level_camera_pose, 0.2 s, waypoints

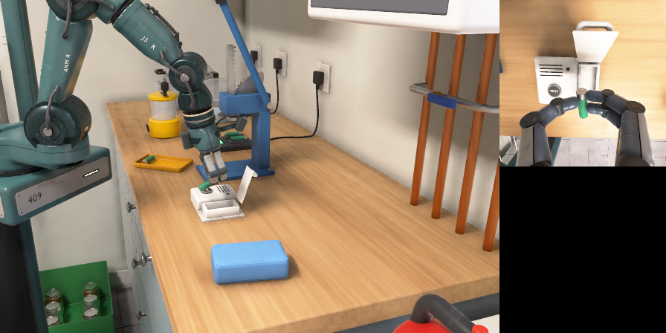R -71 360 919, 19 98 9, 37 1 -93, 8, tips 0 -12 109, 10 10 109, -10 10 109. Camera 1345, 0 34 94, 100 0 0
R482590480519598509537501407008t500500500i500500500m500500500

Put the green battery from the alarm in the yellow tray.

R473586488516598513548504412000t500509495i500494497m500494497
